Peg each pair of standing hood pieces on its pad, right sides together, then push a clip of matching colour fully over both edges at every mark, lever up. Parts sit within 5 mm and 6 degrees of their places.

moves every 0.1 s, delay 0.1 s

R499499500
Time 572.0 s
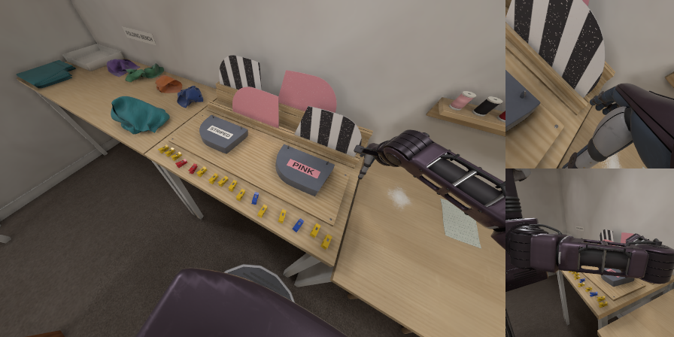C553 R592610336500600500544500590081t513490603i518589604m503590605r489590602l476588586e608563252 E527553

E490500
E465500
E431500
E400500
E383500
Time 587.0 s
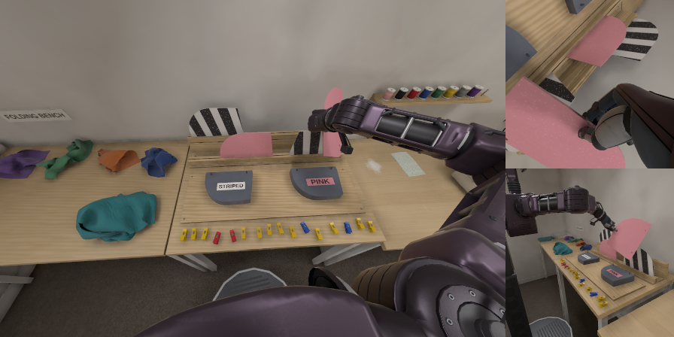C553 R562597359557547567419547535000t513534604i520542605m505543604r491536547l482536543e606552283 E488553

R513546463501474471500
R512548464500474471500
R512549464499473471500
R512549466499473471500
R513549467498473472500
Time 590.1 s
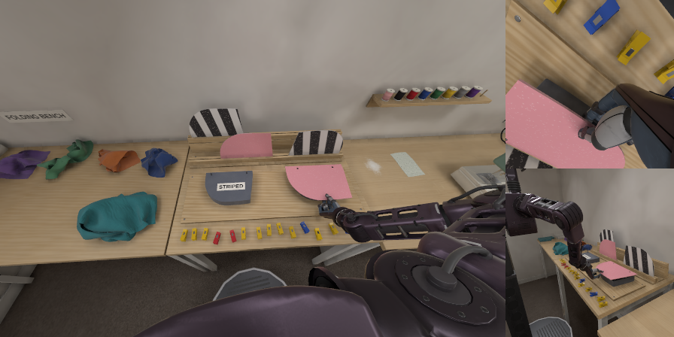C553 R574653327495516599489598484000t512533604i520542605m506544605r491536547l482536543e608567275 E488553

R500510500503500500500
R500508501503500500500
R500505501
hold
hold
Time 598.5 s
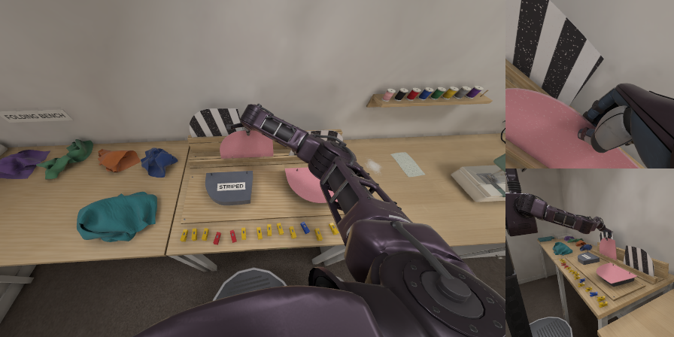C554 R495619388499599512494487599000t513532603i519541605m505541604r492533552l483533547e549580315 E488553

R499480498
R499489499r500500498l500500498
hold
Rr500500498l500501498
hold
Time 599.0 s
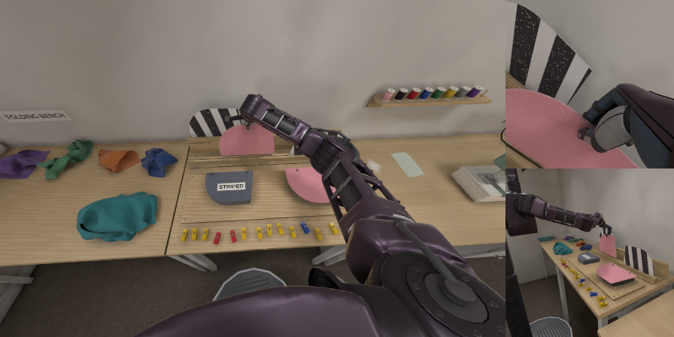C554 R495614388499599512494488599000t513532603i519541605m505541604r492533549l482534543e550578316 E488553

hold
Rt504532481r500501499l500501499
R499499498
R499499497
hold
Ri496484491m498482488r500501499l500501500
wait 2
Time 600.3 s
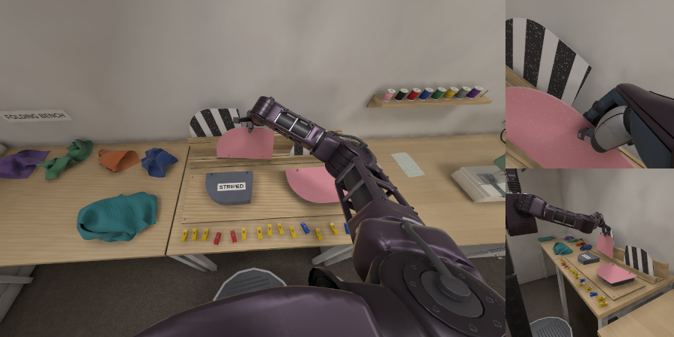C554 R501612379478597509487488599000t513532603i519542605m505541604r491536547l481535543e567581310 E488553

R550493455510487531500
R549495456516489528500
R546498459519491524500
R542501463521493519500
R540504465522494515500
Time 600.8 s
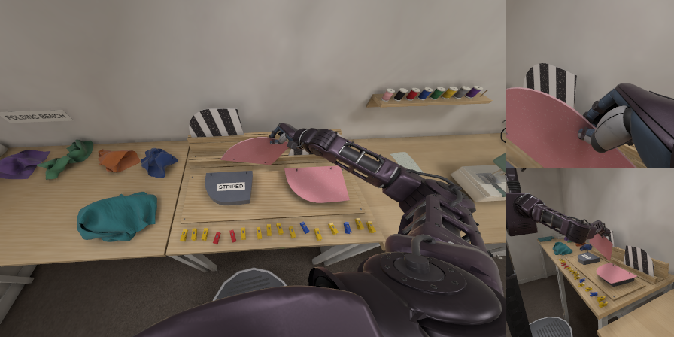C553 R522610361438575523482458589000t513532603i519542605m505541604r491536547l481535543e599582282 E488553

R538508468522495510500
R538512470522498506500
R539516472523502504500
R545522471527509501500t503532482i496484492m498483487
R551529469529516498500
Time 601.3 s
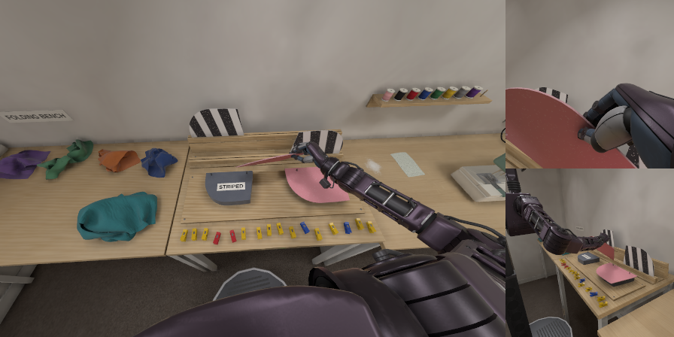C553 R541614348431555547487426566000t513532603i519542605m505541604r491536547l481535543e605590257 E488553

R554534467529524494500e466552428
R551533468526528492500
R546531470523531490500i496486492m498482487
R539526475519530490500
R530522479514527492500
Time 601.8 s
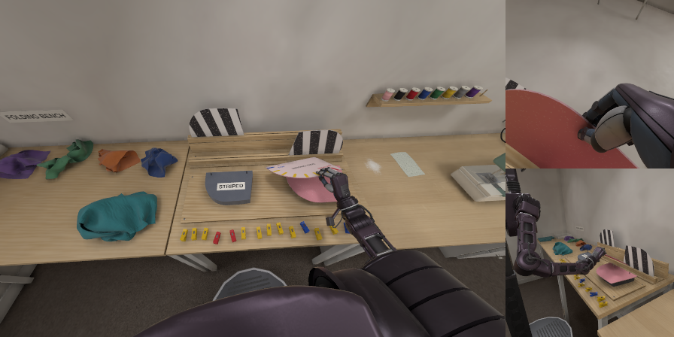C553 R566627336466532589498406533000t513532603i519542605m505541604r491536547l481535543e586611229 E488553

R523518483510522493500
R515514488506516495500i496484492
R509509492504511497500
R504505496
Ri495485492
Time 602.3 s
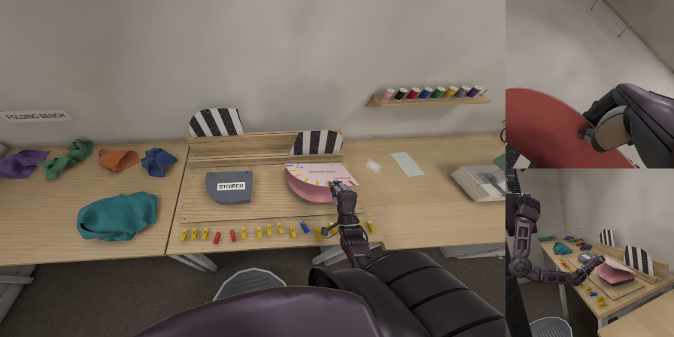C553 R574633330492524597498403524000t513532603i520542605m505541604r491536547l481535543e574617224 E488553

hold
hold
Ri495487493
hold
R499499502
hold
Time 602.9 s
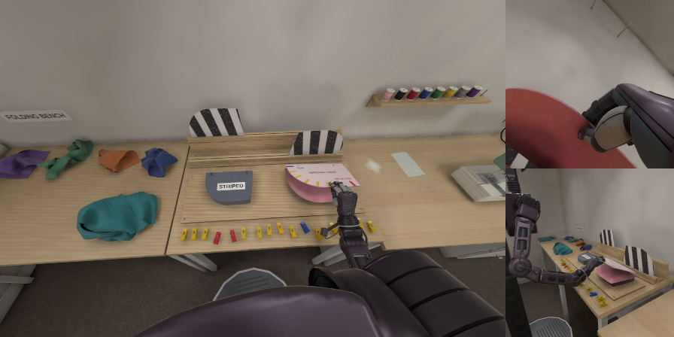C553 R574633330492524597498403524000t513532603i521541605m505541604r491536547l481535543e574617224 E488553

hold
R499500501
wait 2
R498504500501500498500
R497509499502500496500
R497512499
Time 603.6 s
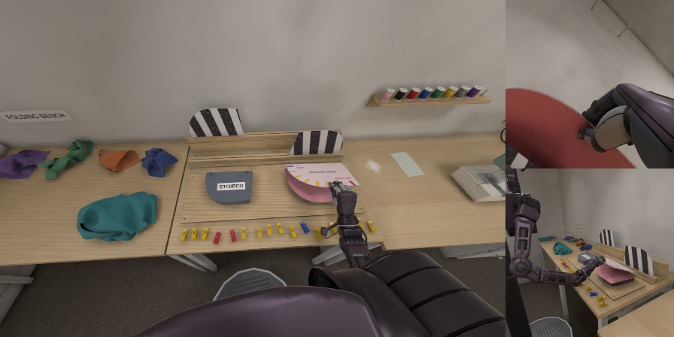C553 R574634331492523597496403522000t513532603i521541605m505541604r491536547l481535543e573618225 E488553

R498512500501500498500
R499511500
R499509500
R499506500
hold
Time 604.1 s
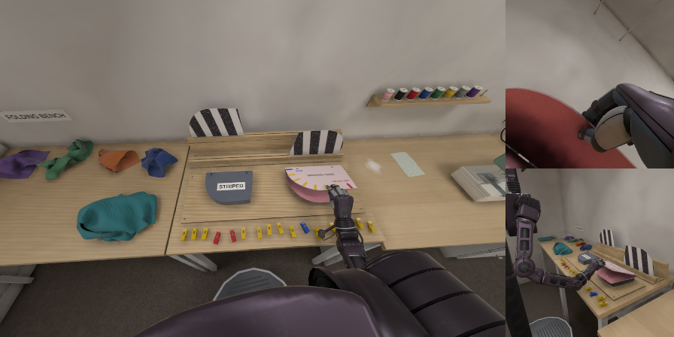C553 R574639330493522597494402521000t513532603i521541605m505541604r491536547l481535543e572619227 E488553

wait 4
Rt501522490i496491496m499487492
Rt500505498i499498499m500497498
Rt500499500i501501500m500501500
Rt500497500i502503500m500503500
Rt500494500i501508500m500509500r500500501l500500501
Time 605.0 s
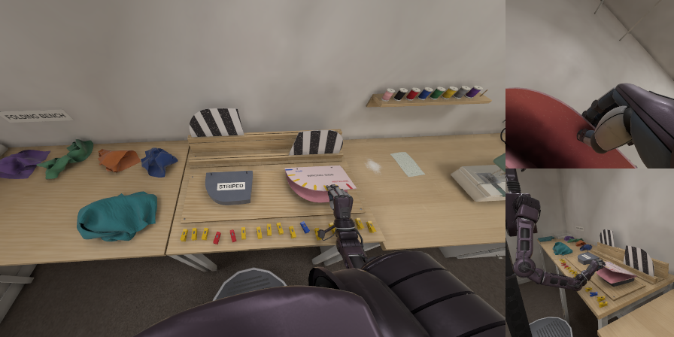C553 R574639330493522597494403521002t513529604i521543605m505543605r491536547l481535543e572619227 E488553

Rt500492500i500513500m500512500l501498502
Rt500494500i499509500m500509500r500499505l501497503
Rt500498501m500504501r500499503l500499503
R499501500l500500503
R499505500497500500500i499499500r500500502l500500502
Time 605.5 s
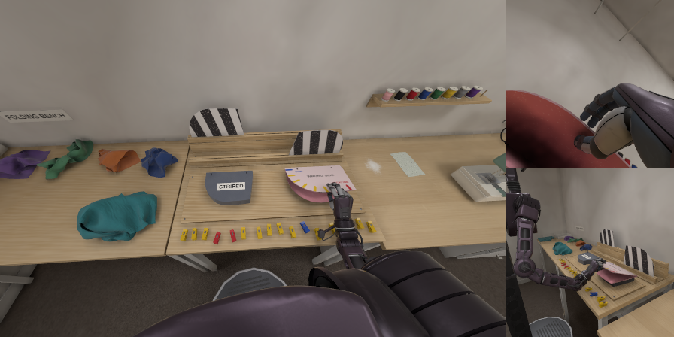C553 R574639330493522597494403521019t513522605i521554605m505554605r491535551l482533547e572619227 E488553

R499510499493500499500
R500515498489500499500l500500501
R500517497487500499500r500500502l501500501
R499517497487500499500l501500501
R499515496488500499500l501500501
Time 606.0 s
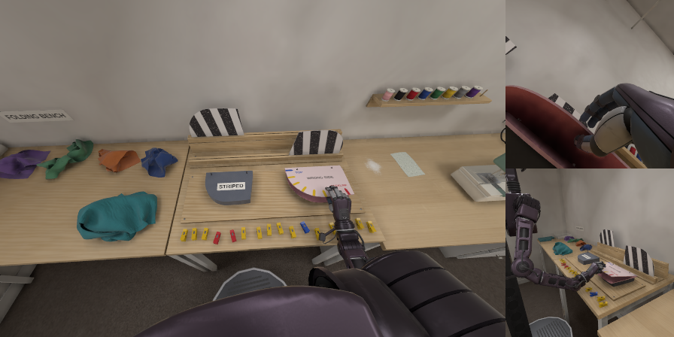C553 R574646329493538592493407537018t513523605i520553605m505554605r491534554l482533549e574617225 E488553

R499511494491500500500r500500501l500500501
R499507492494500500500
R499504490r500499501
R500502490
R500501489
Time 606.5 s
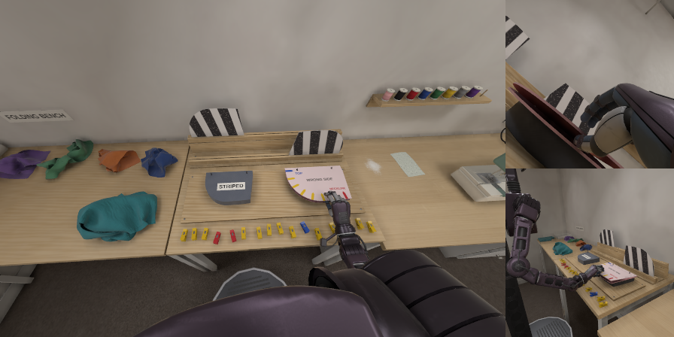C553 R574650325493546589493411545018t513523605i520553605m505554605r491534555l482533550e575616221 E488553

R500499487
R500492483
R500486480t500501500
R500483482t500502500
R499487487
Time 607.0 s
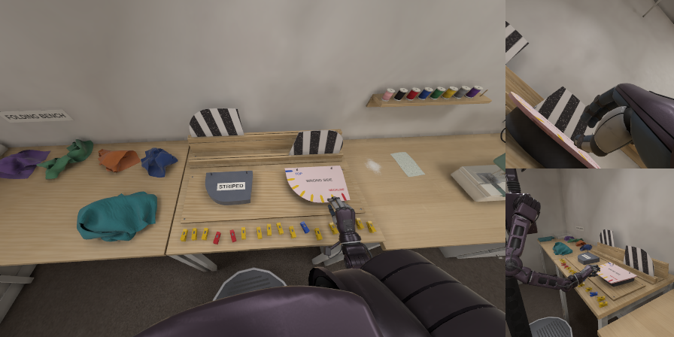C553 R575646317493546589493411546017t513524605i520553605m505554605r491534555l482533550e575612213 E488553

R499492494
hold
hold
hold
hold
R495497508498499500500t500498500i500503501m500502500
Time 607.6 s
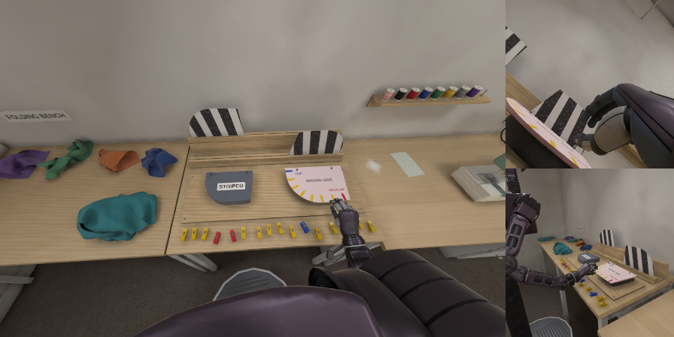C553 R575644315493546589493411545016t513525605i520553605m505554605r491534555l482533550e576610211 E488553

R491493519496499500500t500493500i500507501m500507500
R493486537493499499500i500507500
R497480553490500499500
R500474563487500499500
R500472567484500499500
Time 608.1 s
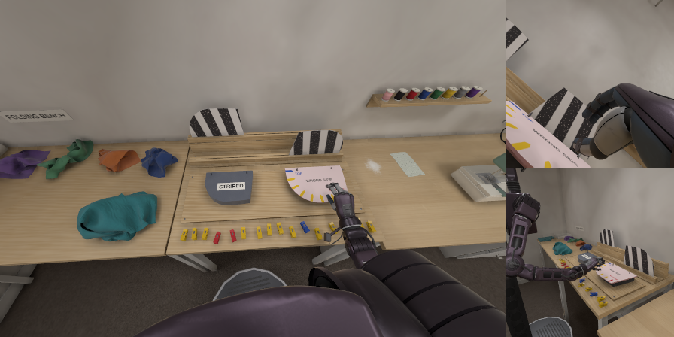C553 R573638333493557582492418556030t513518605i520561605m505561605r491534555l482533550e580613222 E488553

R500470568483500499500
R500469568482501498500
R500467567481502498500
R500467567479503498500
R501467567477503498500
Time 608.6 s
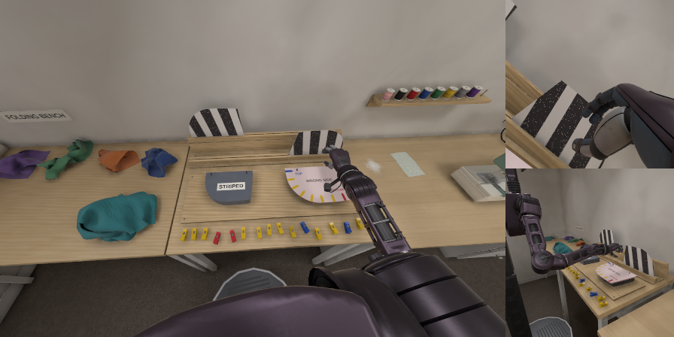C553 R573624365495579561491438578030t513518605i520561605m505561605r491534555l482533550e590608255 E488553

R503469565475503498500
R505476559472503499500
R506484552471503499500
R504492540475501499500
R500498526482499500500
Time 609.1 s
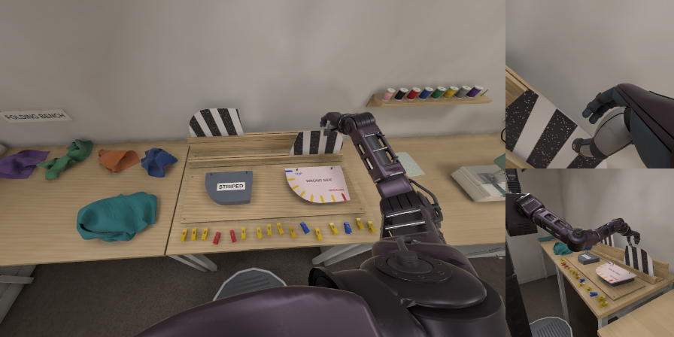C554 R575615390499597522494478597030t513518605i520561605m505561605r491534555l482533550e586589292 E488553

R499501512489499500500
R499500503
hold
hold
hold
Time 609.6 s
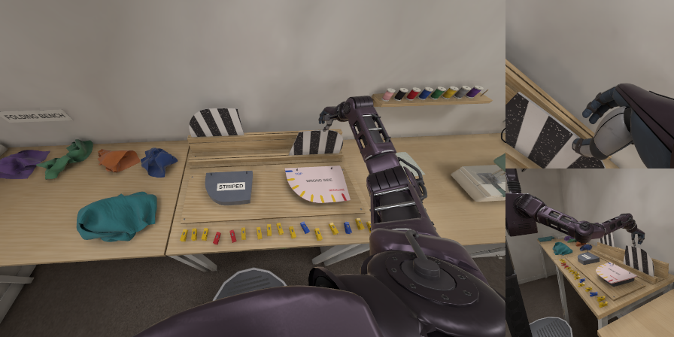C553 R575616393499599513493487599030t513518605i520561605m505561605r491534555l482533550e582585299 E488553

hold
hold
R499499498
hold
R499499498
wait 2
R500503499t500506500i500495500m500495500
R500508499
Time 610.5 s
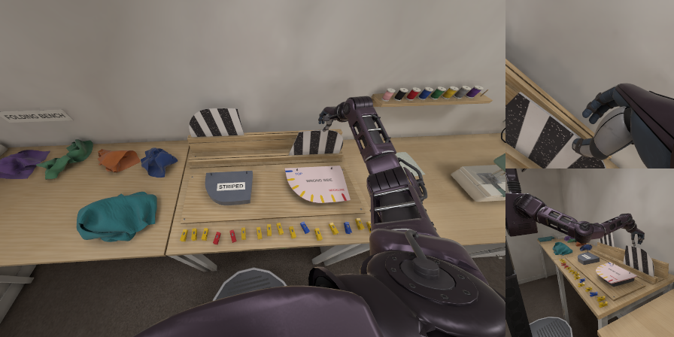C553 R575616393499599513493487599030t513518605i520561605m505561605r491534555l482533550e582585299 E488553

R500512499500501500500t500506500i500495500m500495500
R499514499t500505500i500495500m500494500
R499513499t500505500i500495500m500495500
R499513499t500505500i500495500m500494500
R500510499t500505500i500495500m500494500
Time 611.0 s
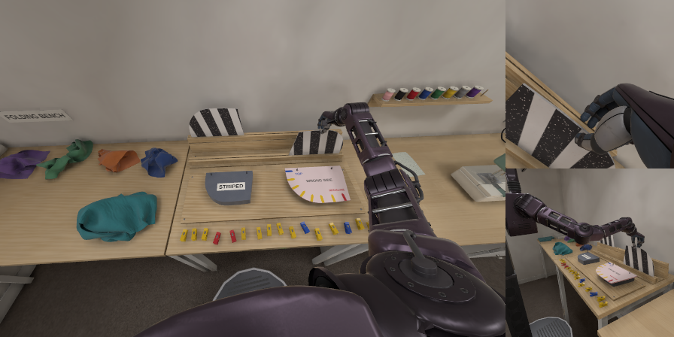C554 R575622393499599513494487599012t513527605i520552605m505552606r491534555l482533550e581588298 E488553

R500509498t499505500i500495500m500494500
R499505499t499505500i500495500m500494500
R499502499t500506500i500494500m500495500
Rt500502499m500498499
Rt502516493i498494497m499492495r500500499l501500499
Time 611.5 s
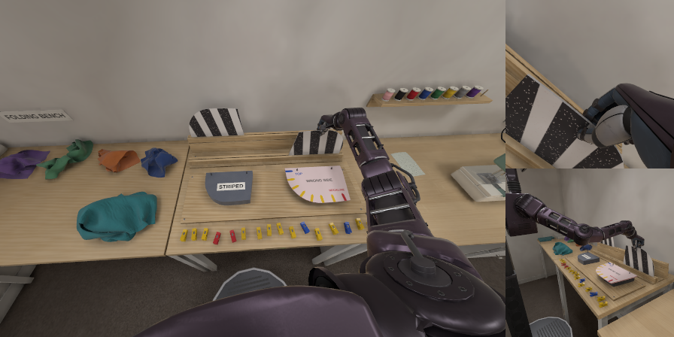C553 R576625393499599513494487599000t512532606i520545606m505545607r491534555l482533550e580589298 E488553

Rt504529484i497488493m499486491r500500497l501500498
Rt506537476i496483490m498482488
Rt506535478l501500498
R499497499m499481488r500500498l500500498
R499492499r500500498
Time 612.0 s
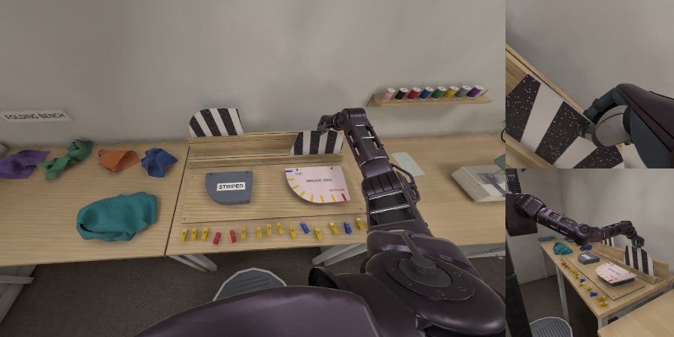C554 R576626393499599513494487599000t512535604i519545605m506544605r491534553l483533547e580589298 E488553

R499486499r500500498l500500498
R499478498
R499473498m498481487r500500498l501501498
R499474499
R499480499
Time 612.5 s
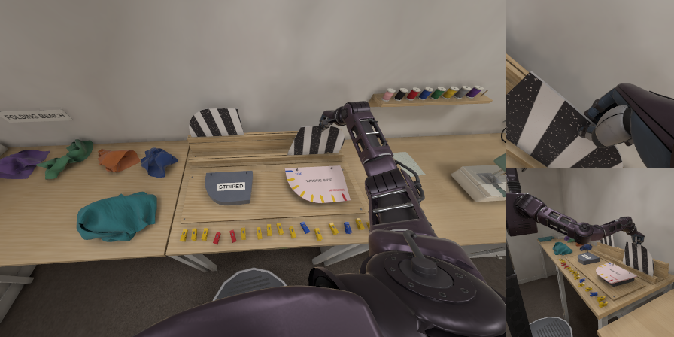C553 R576617393499599513494487599000t512535604i519545605m505544605r492533550l482534545e582586298 E488553

R499488499r500501498l500501499
hold
hold
hold
B500502500
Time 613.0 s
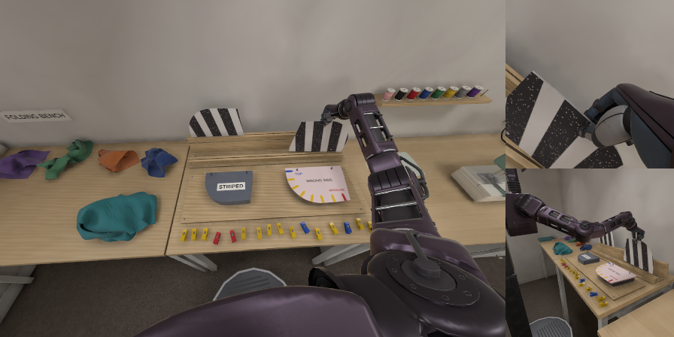C554 R575613393499599513494487599000t513535604i519545605m506544605r492534548l482535543e582585299 E488553

B502510501
B504521501
B506533502
B507543503
B509553504
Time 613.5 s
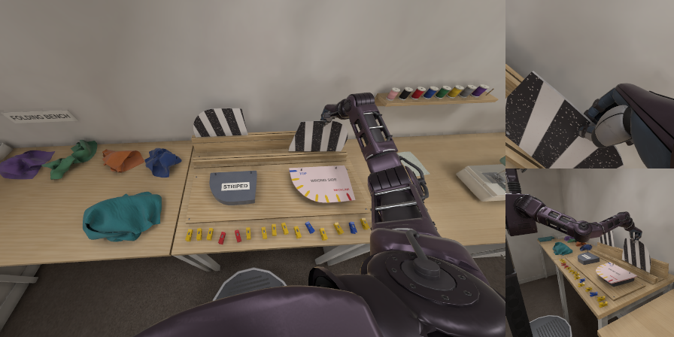C554 R574613393499599513494487599000t513535604i519545605m506544605r492534548l482535543e578585299 E488553

B510560504
B511564504
R499499499 B511566505
Rt504534479r500501499l500500499 B512569505
B511568505
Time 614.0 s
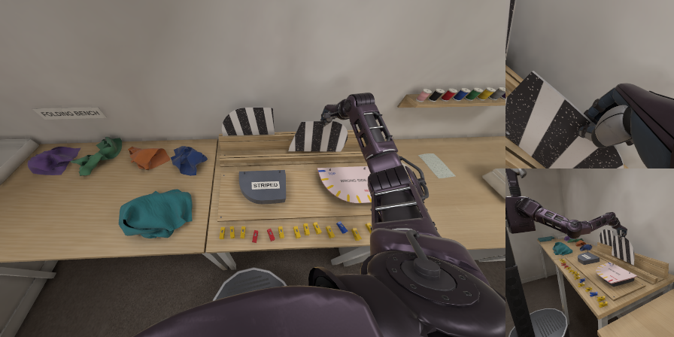C554 R575613393499599513494487599000t513535604i519545605m506544605r492534548l482535543e578585299 E488553

B511565504
B510560504
B509553504
B507545503
B506534502
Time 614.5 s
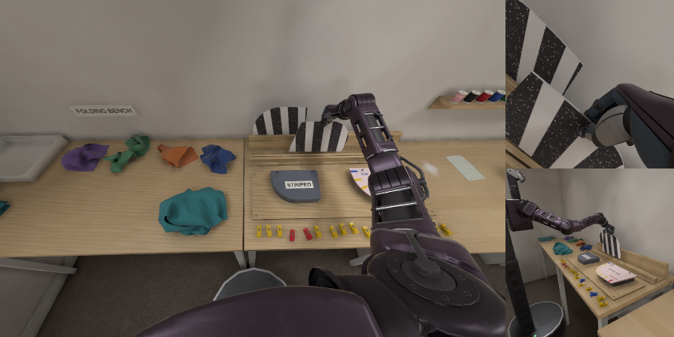C554 R576613393499599513494487599000t512535604i519545605m506544605r492535547l482535542e581585299 E488553

B504523502
B502511501
hold
hold
hold
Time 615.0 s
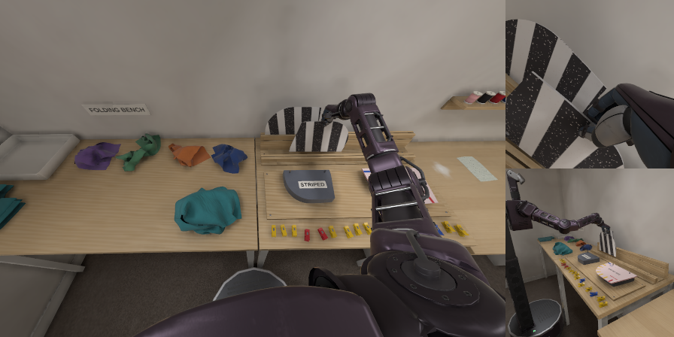C553 R576613393499599513494487599000t512535604i519545605m506544605r492535547l482535542e583585299 E488553

hold
hold
hold
hold
hold
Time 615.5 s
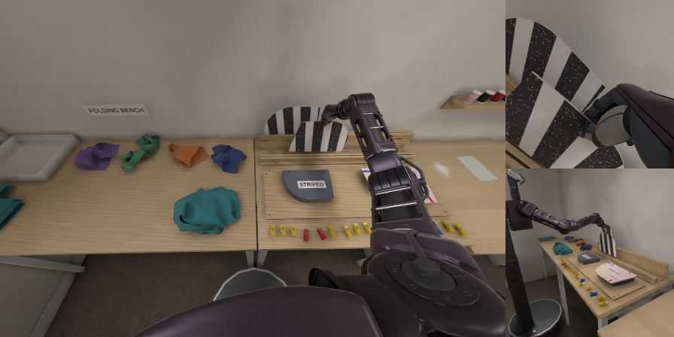C553 R576613393499599513494487599000t512535604i519545605m506544605r492535547l482535542e582585299 E488553

R499496494500496496500
R499492488500492490500
R499487481500485482500
R499485477500479476500
R499486475501476472500
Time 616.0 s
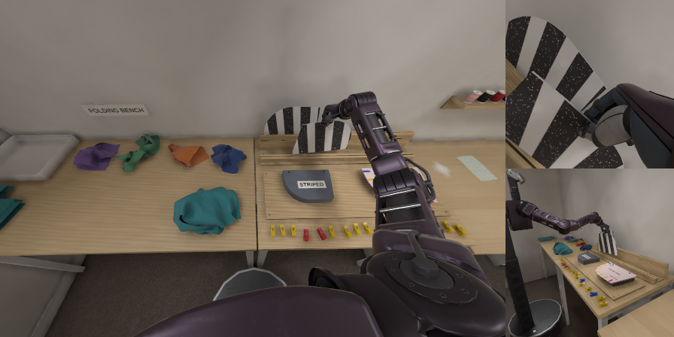C554 R576610389514598514479489597000t512535604i519545605m506544605r492535547l482535542e588583295 E488553

R498490476501475471500
R498494478502475470500
R498498479502475469500
R497502478502476469500
R497506476501476469500
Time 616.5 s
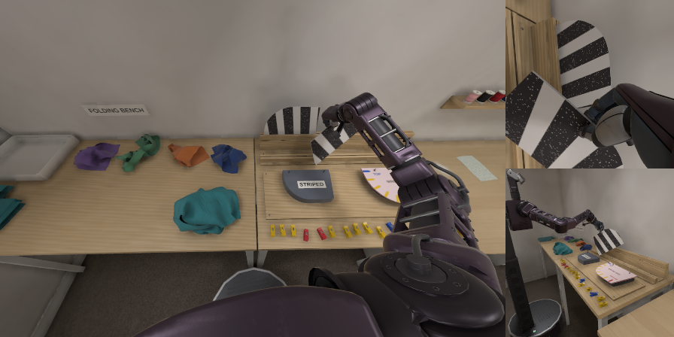C553 R577607379551581531440507580000t512535604i519545605m506544605r492535547l482535542e597580287 E488553

R496511473500476470500
R495515472499475470500
R494519469498474470500
R493521468497475471500
R492523467496475471500
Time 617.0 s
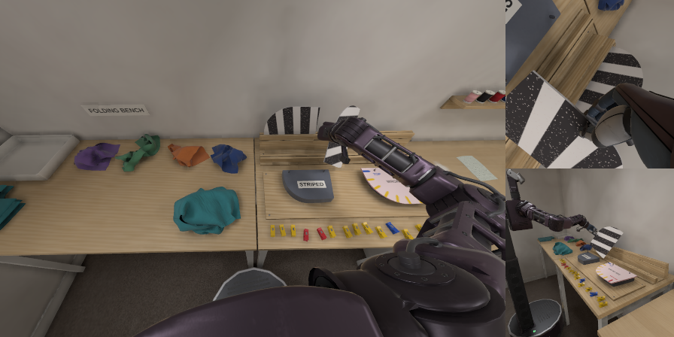C553 R576612366566550556425543550000t512535604i519545605m506544605r492535547l482535542e604575278 E488553

R491526466495474471500
R491528464495473472500
R491529463495472472500
R491529463495473473500t504533479i497484491m498480486r499501500
R490530462495472473500
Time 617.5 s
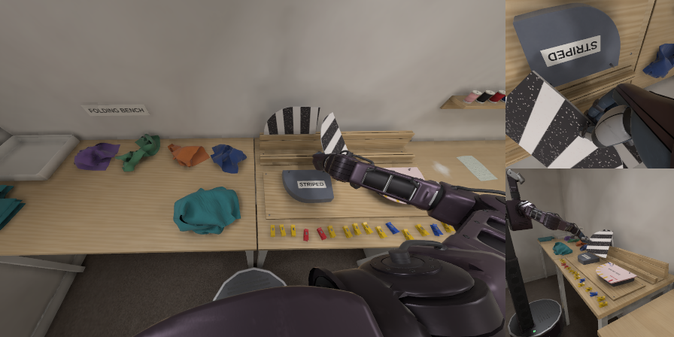C553 R571625350553525581440579515000t512535604i519545605m505544605r492535547l482535542e608572272 E488553

R490531462495472473500
R490530461495472474500i496485493m498481487
R491529463495473475500
R492526466495474477500
R494522471496477480500
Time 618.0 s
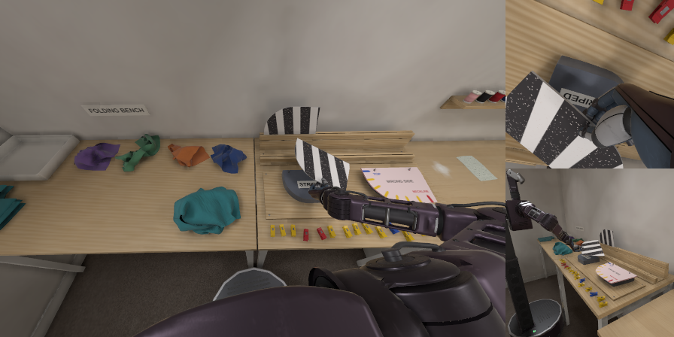C553 R566639333519516597479597488000t512535604i520545605m505544605r491536547l482535542e609574268 E488553

R495518476497481483500
R496512483498487488500
R496508488499491492500
R497504494
hold
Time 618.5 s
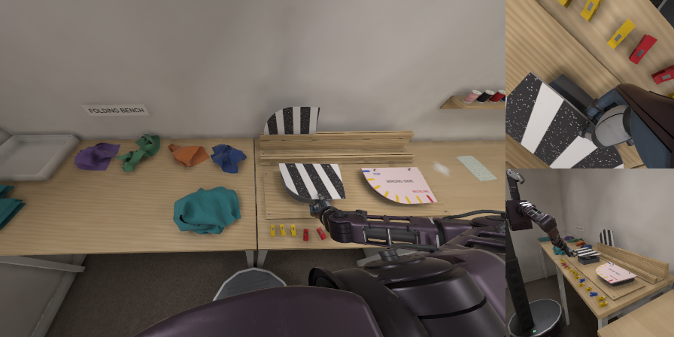C553 R564646324498517598505598483000t512535604i520545605m505544605r491536547l482535542e610575266 E488553

R499500500500500500500
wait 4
R500500501
hold
hold
hold
R498504500
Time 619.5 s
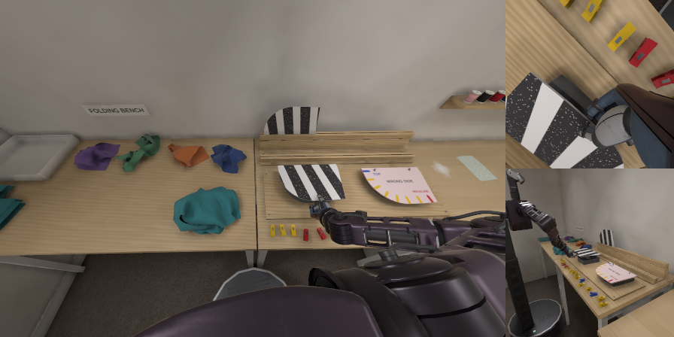C553 R564646324497517598505598483000t512535604i520545605m505544605r491536547l482535542e610575266 E488553

R497509500499500501500
R497512500
R499512500500500500500
R499512500501500500500
R499512499502500500500
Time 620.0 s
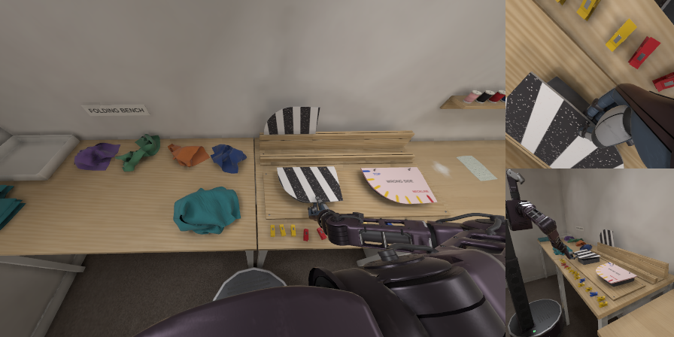C553 R563651324497518598504598483000t512535604i520545605m505544605r491536547l482535542e608579266 E488553

R499512499502500500500
R499511499503500500500
R500509501503500500500
R500508501503500500500t504533480m498480486
hold
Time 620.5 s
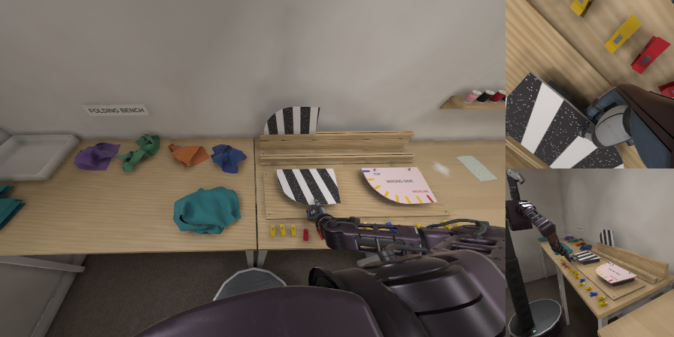C553 R564656324497513599504599487000t512535604i520545605m505544605r491536547l482535542e607583265 E488553

hold
hold
Rt503526486i497488494m499485490
Rt501509496i499496498m500494497
Rt500499500i500501500m500501500
Rt500497500i499503500m500503500
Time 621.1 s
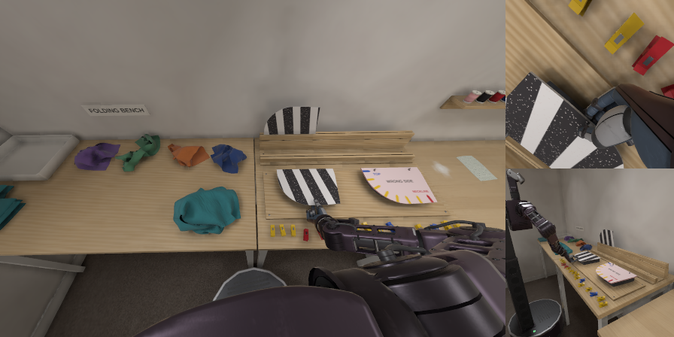C553 R564656324497513599504599488000t513533604i521546605m505545605r491536547l482535542e606584265 E488553

Rt500496500i500505500m500505500
Rt500494500i500507500m500507500r500500503l500499501
Ri500504500m500505500r500499503l500499504
Rt500497500m500502500r500498506
Rl501499505
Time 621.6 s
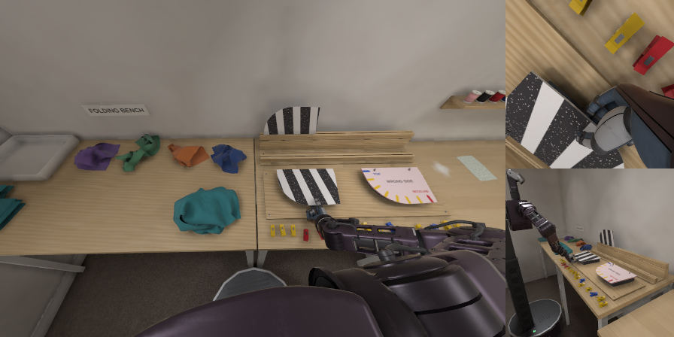C553 R564656324497513599504599488013t513527604i521552605m505552605r491535551l482534546e606584265 E488553

R499500497496500500500r500500503
R500499493493500500500r500500502l501499503
R500497485494500500500
R499494479r500500501l500500501
R499482478
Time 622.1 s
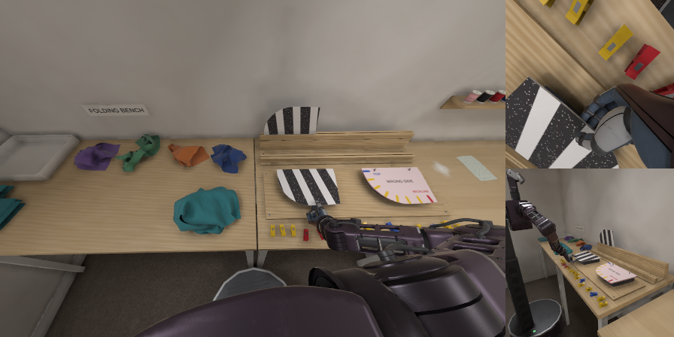C553 R564656319497519598504598481012t513527604i521552605m505552605r491534555l482532550e608581264 E488553

R500470481
R500468487500500499500
R499476492
R499486496
hold
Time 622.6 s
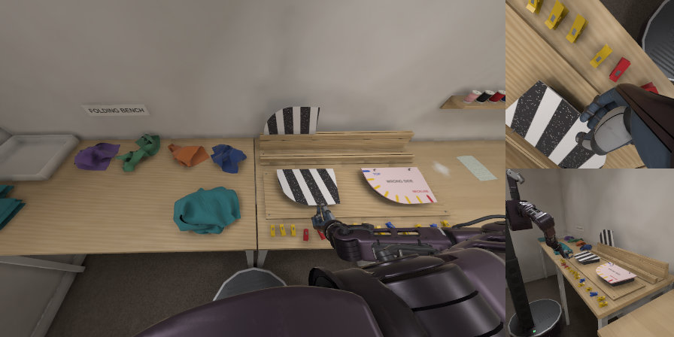C553 R564644313497520598505598481012t513527604i521552605m505552605r491534555l482533550e611572263 E488553

hold
hold
R497499506500505504500t500491500i499509500m500509500
R495497513500510510500
R493494524500518517500
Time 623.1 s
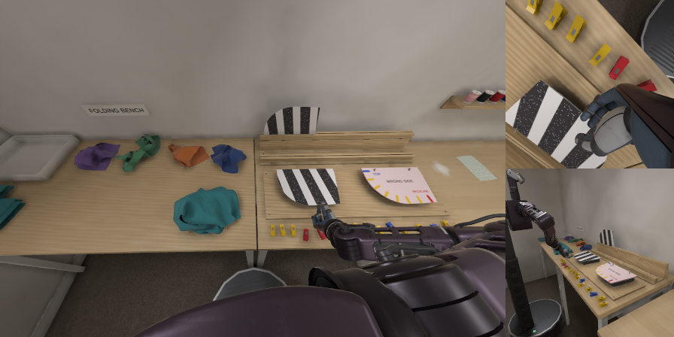C553 R563643315502519598498598481025t513521604i520558605m505558605r491534555l482533550e611572264 E488553

R493491533501524523500
R492489539501527527500
R491487541500529529500
R491485541500529529500
R491484542500529529500
